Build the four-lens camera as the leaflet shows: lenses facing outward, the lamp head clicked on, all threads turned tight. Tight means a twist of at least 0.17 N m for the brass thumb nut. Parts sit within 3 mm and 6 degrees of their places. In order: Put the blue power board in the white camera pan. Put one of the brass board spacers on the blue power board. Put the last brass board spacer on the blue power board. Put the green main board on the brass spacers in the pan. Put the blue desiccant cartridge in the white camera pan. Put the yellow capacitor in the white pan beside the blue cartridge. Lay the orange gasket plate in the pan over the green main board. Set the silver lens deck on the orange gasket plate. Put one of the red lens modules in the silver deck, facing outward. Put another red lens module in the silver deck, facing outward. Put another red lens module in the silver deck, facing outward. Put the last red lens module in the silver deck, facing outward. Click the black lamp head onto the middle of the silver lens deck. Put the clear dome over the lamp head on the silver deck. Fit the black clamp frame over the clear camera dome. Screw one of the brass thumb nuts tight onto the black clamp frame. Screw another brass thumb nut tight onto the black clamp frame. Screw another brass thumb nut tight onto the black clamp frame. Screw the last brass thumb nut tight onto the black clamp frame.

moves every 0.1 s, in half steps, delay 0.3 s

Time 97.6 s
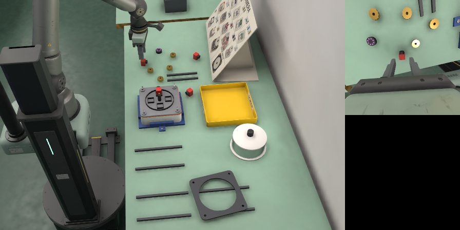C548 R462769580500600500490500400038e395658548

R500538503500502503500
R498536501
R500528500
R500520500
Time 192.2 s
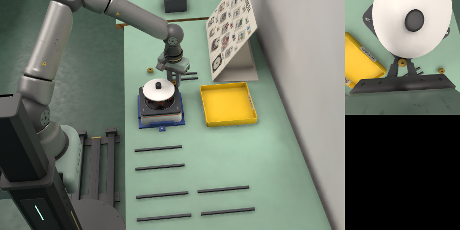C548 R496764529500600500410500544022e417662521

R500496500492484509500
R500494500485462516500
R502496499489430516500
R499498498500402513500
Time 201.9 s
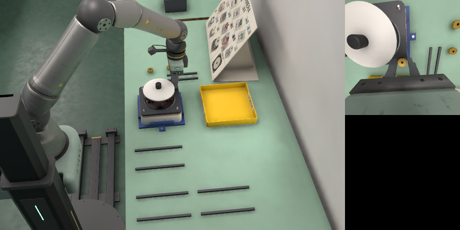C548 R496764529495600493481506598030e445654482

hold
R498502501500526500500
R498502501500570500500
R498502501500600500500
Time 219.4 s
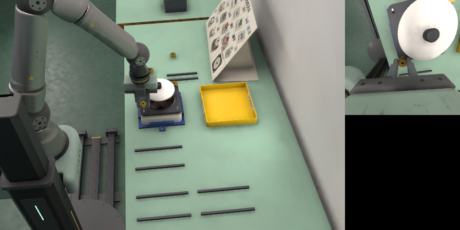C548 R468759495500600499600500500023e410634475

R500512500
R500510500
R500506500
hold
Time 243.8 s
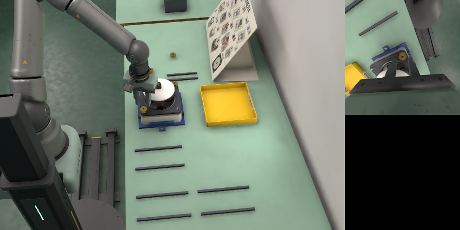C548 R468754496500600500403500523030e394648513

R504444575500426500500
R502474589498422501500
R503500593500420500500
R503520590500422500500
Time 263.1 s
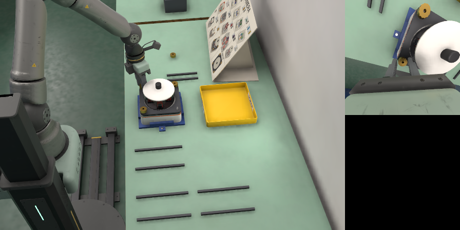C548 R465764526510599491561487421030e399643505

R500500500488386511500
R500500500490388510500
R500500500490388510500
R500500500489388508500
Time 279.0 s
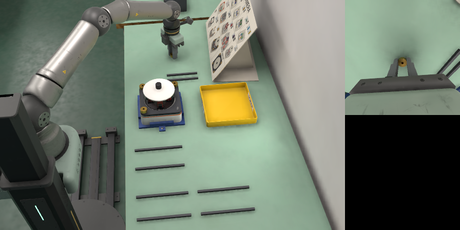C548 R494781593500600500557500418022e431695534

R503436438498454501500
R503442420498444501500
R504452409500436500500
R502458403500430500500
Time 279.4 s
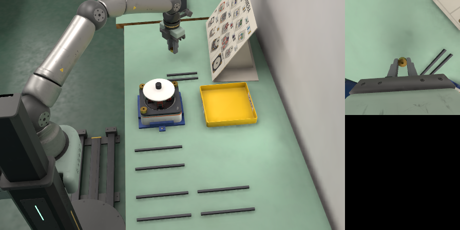C548 R494769589501600501569500428022e428685531

R504466402498424501500
R504472402498420501500
R505474401500420500500
R505476401500420500500
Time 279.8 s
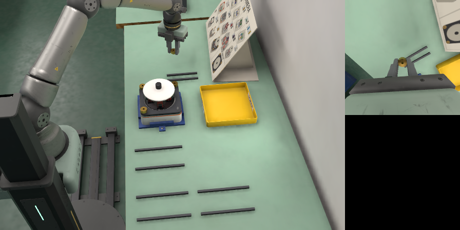C548 R495758569500600501595500468022e427666519

R504476402499420498500
R504476402499420498500
R504476399498420501500
R504476399498422501500
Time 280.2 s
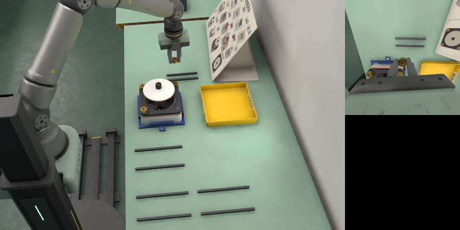C548 R496752547500600501596500528022e428653503

R504478399500428500500
R504480399500432500500e487476447
R505492401498440501500
R504504409498448501500
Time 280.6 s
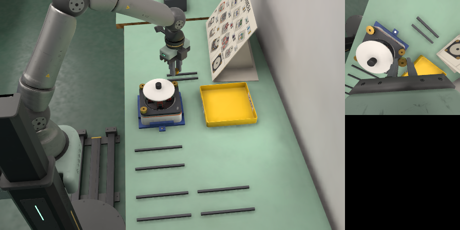C548 R498747525500600500563500577022e427644488

R504524432500460500500
R501540459500472500500
R500542480
R501532494500496500500
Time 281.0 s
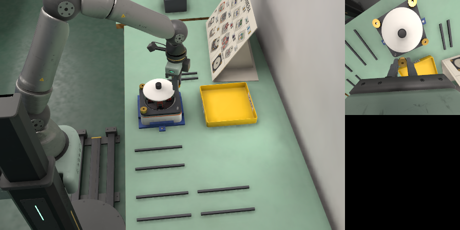C548 R499745503500600500522500598022e426640477

R500518500
hold
R500500500
hold
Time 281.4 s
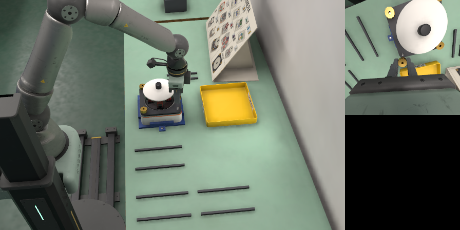C548 R499753498500600500509500600022e429642475

hold
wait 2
R501516502
R501530502
R500534500499500498500
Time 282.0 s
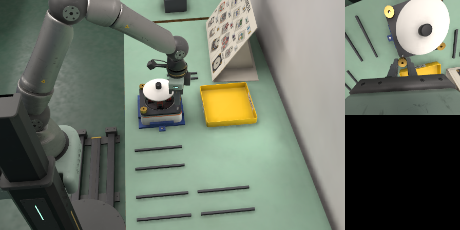C548 R499754498500600500509500600022e430642476

R497530500
R498520501
R501512502
R500512500
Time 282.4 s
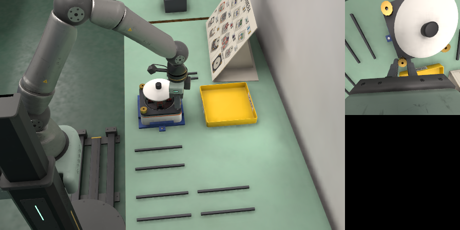C548 R499760498500600500509500600022e432643477

R500512500
R500510500
R500506500
R500504500
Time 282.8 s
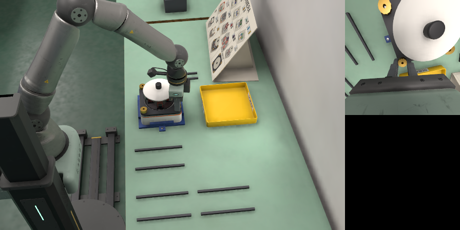C548 R499764498500600500509500600022e434645478

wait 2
R500504500500546500500
R500504500502590499500
R500504500502606499500
R500504500500608500500
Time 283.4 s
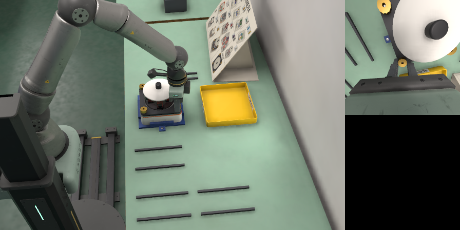C548 R499764498501600500509500600022e434645478

R500504500500608500500
R500504500502608499500
R500504500502610499500
R500504500502610499500e489510538
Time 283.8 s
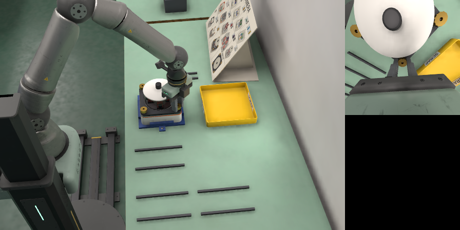C548 R499764498500600500574500568022e433646483

R500504500500608500500
R500504500500608500500
R500504500500608500500
R500504500500608500500
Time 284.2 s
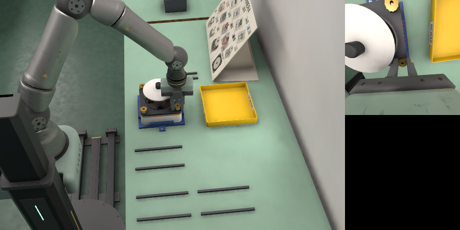C548 R499764498500600500600500492022e430647490

R500504500502608499500
R501504502502610499500e490518543
R501504502500610500500
R501504502500608500500
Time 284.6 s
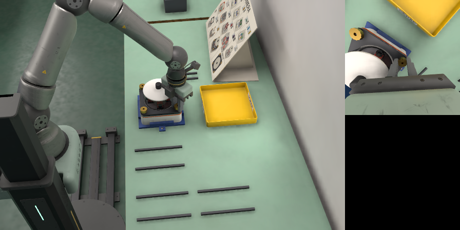C548 R499764498500600500563500422022e428649498

R501504502502608499500
R501504502502608499500
R503502500502608499500e490530543
R503502500502608499500
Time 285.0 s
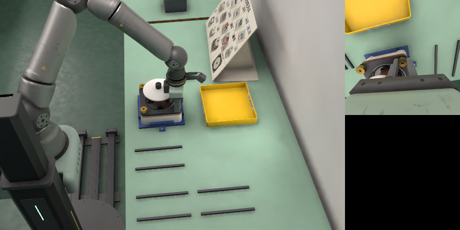C548 R499764498500600500486500401022e425653506

R503502500502608499500
R503502500502608499500
R503502500500610500500
R502502499500608500500e493540540
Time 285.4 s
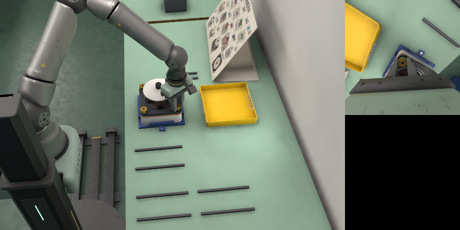C548 R499764498500600500419500442022e423659515

R502502499500608500500
R502502499500600500500
R502502499499562498500
R502502499499524498500
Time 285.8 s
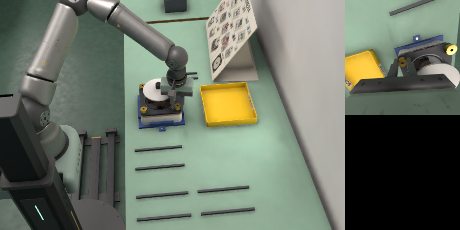C548 R499765498500600500402500520022e421667523

hold
hold
R502502499500500500510
R502502499500500500508
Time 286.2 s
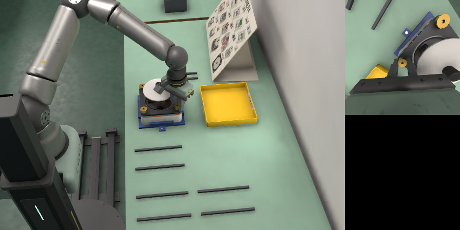C548 R499765498500600500422500563022e420671527

hold
hold
R500500500500496500500
R498496501509482508500
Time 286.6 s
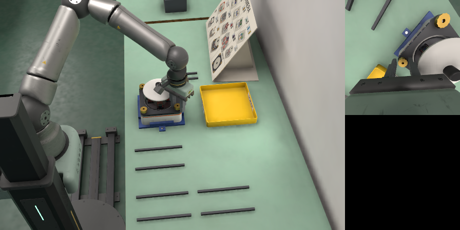C548 R499765498500600500423500563031e421671527

R498494501516464515500
R500494497516432511500e531476461
R497498500513402500500
R498500501512390493500
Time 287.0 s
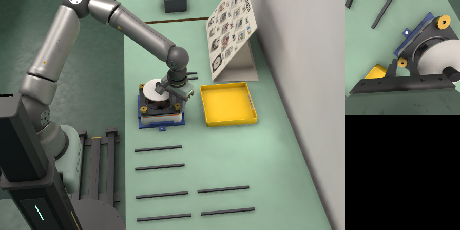C548 R499765498498600503419496558030e422670525

R500500500511386492500e508470464
R500500500510386490500
R500500500510388490500
R500498500511388492500
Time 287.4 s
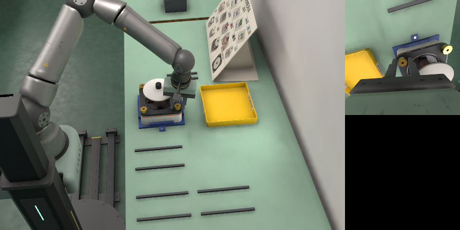C548 R499764498491599509400491496030e427664516

R500500500511386492500e508478464
R500500500510386490500
R500500500510388490500
R500500500510388490500
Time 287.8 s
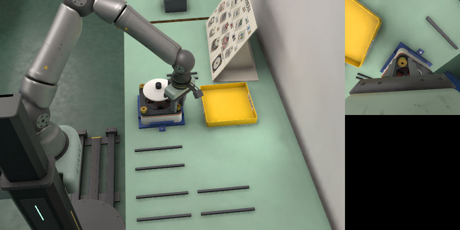C548 R499764498491599509439501421030e429657508

R500500500510388490500
R500500500511388492500
R502500499511386492500e509488468
R500500500510386490500
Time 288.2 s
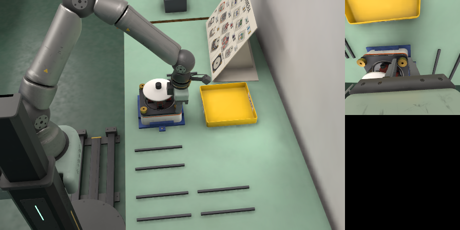C548 R499764498491599508521510403030e431653500

R498500501510388490500
R499500498510388490500
R502500499510388490500
R500500500511386492500
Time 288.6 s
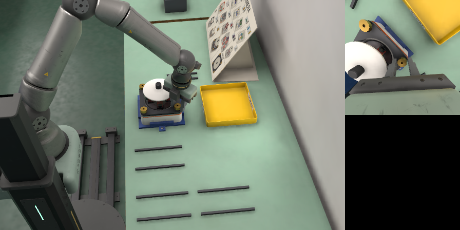C548 R499764498491599508588512454030e433650492

R500498500511386492500
R500500500510388490500
R500500500510388490500e506496475
R500500500509386488500
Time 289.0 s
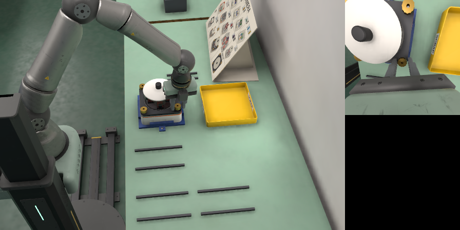C548 R499764498490599508592506538030e435648484

R500502500504392485500e503492468
R500504500495422484500e499490468
R500504500488456484470e494492482
R500502500492480489500
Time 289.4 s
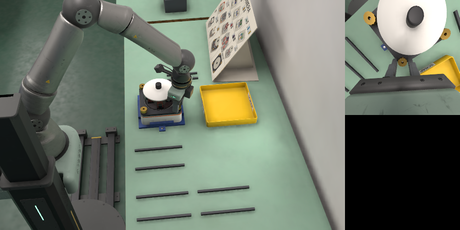C548 R499764498491599508531495595030e437647478

hold
hold
R500500500500508500500
R500500500500548500500
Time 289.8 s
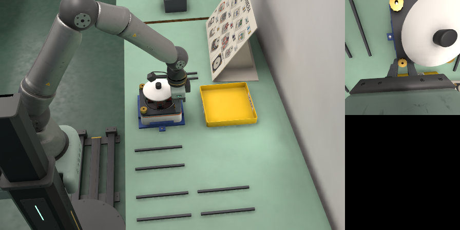C548 R499764498501600500490500599023e436645473

R500500500500590500500
R500500500500608500500
R500500500500610500500
R500500500500610500500
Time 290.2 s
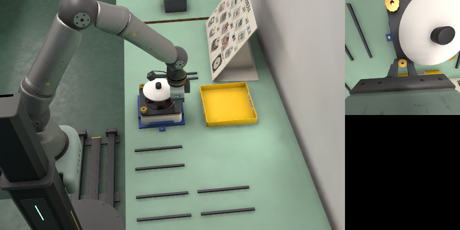C548 R499764498501600500505500600022e436645474

R500500500502610499500
R500500500502612499500
R500500500502612499500
R500500500502610499500
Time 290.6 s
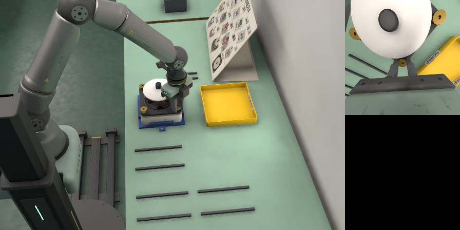C548 R499764498501600500577500564022e433645481

R500500500502610499500
R501500502502612499500
R501500502500610500500
R501500502500610500500e487512540
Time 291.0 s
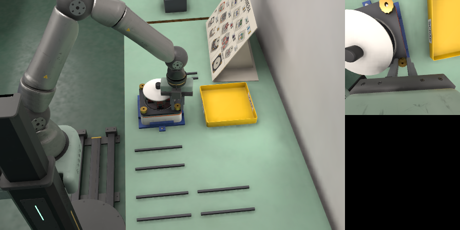C548 R499765498500600500599500485022e431646487

R500500500502610499500
R500500500502610499500
R500500500502610499500
R502500499502610499500
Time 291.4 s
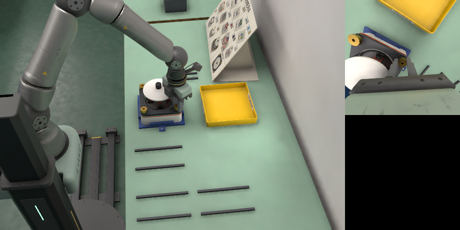C548 R499765498500600500554500416022e429649495

R502500499502610499500e488522544
R500500500502612499500
R500500500500612500500
R500500500500610500500
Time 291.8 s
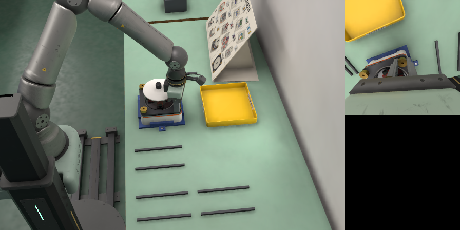C548 R499765498500600500473500404022e426652503

R500500500502610499500
R500500500502610499500
R500498500500610500500
R500498500500610500500e490538543
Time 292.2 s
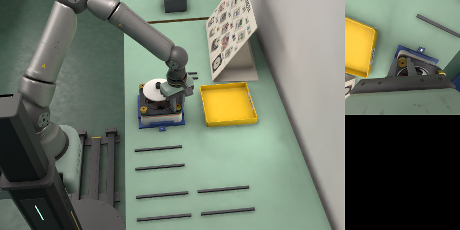C548 R499765498500600500410500457022e424658512

R500498500500604500500
R500498500500564500500
R500498500500522500500
hold
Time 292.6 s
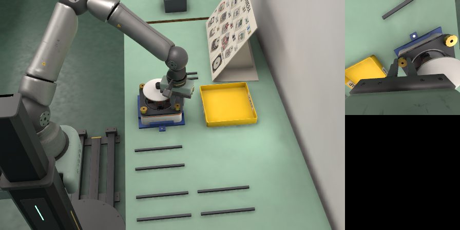C548 R499765498500600500408500539022e422665521

hold
hold
hold
hold
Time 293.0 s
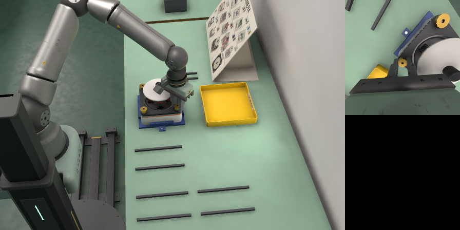C548 R499765498500600500423500563022e421668524

R500496500
hold
hold
R500496500500500500510
R500496500500500500508
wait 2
R500500500504490505500
R500498500512474513500
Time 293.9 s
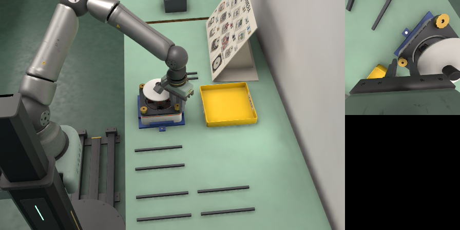C548 R499764498500600500423500563030e421667524

R499498498517448512500
R499498498515414504500
R498498501512394496500
R500500500510388493500e511474464
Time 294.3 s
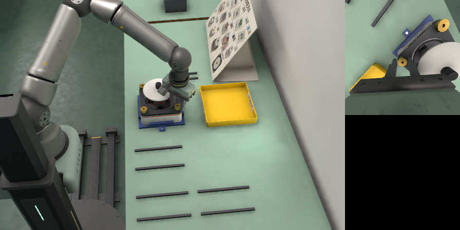C548 R499764498494600506415492551030e424666521

R500500500511388492500
R500500500511386492500
R499500498510386490500
R500500500510388490500
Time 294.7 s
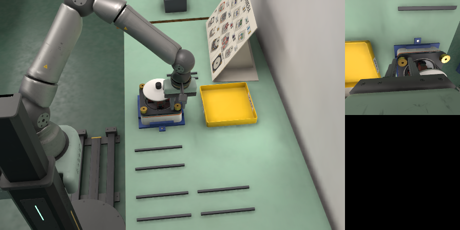C548 R499764498491599508404493474030e428660512

R500500500510388490500e507484467
R500500500510386490500
R498500501511386492500
R502498499511388492500
